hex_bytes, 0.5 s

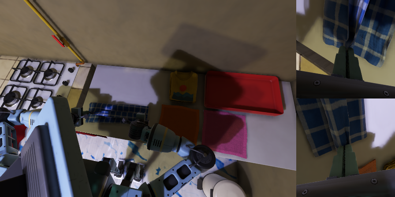R -118 841 190, 5 87 49, 10 -49 87, 2. L -510 846 235, 5 88 48, -10 48 -87, 3. Base. Camera 898, -10 93 35, 99 11 0

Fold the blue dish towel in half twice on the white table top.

8077228287D1801801F897F68D383682A8037FEF7F800800800
